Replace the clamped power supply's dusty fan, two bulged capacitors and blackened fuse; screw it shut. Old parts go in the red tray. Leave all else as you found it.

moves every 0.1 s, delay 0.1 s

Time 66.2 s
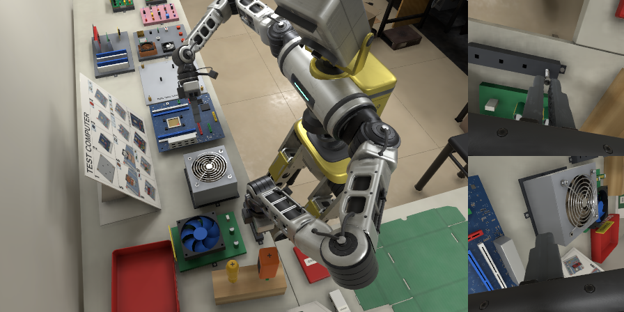C553 R469715445520571432520429432000e499659540 L516737359500600500528500404008e551650305

L500508500
hold
hold
hold
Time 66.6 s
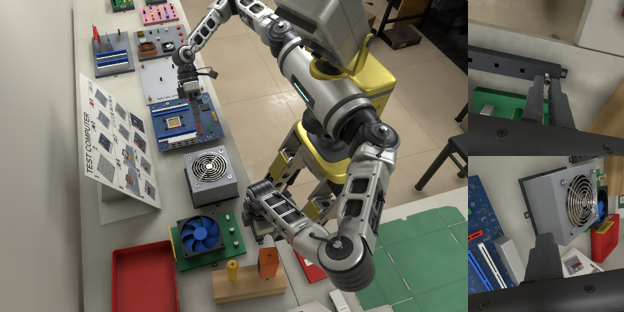C553 R469715445520571432520429432000e499659540 L516741359499600500528500404008e550653304

L500500500500500500510
L500500500500500500508
hold
hold
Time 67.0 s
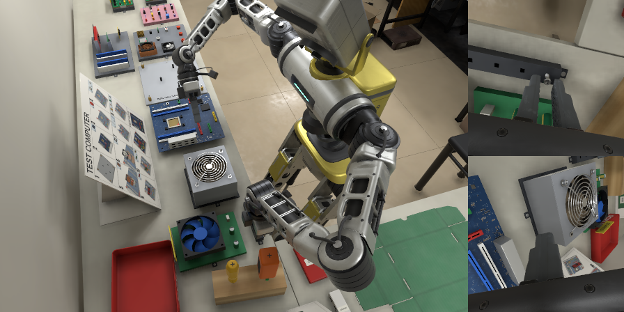C553 R469715445520571432520429432000e499659540 L516741359499600500528500404016e550653304

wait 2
L500489500
L499477501
L497465506
L495460514
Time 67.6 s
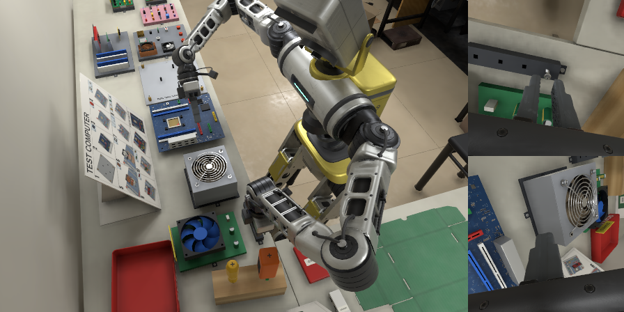C553 R469715445520571432520429432000e499659540 L516736359499600500528501404016e552650304

L489469528e474481516
L483484541499500499500
L480492548
L481495550
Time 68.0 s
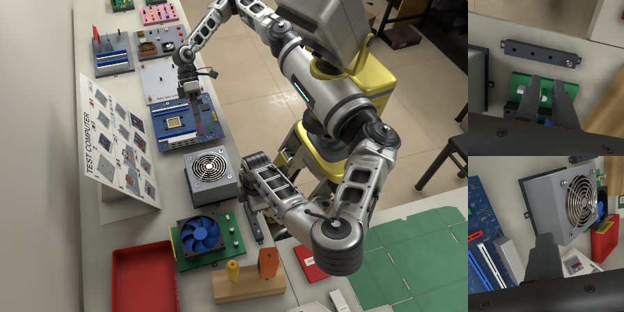C553 R469715445520571432520429432000e499659540 L513724368499600500528500404016e542643310

L481495550
L481495550e463498541
L480495550e467499543
L480495549e472500543
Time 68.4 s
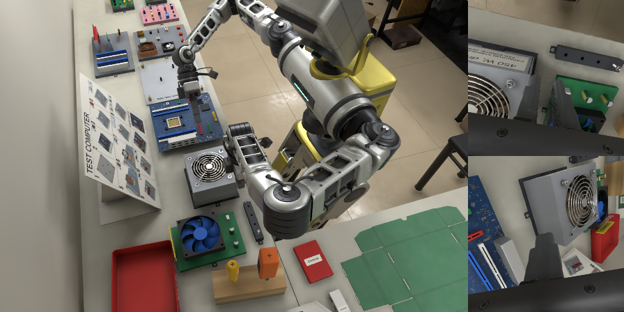C553 R469715445520571432520429432000e499659540 L504721389500600499528499404016e522643327

L481495549e476502544
L481496549e480503543
L482501546e483507543
L484508540e487510539
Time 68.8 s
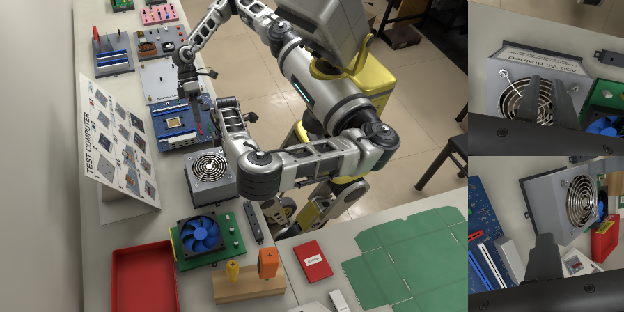C553 R469715445520571432520429432000e499659540 L494719413501600499528499404016e511644347

L490516523e493511523
L496519507
L499513500
hold
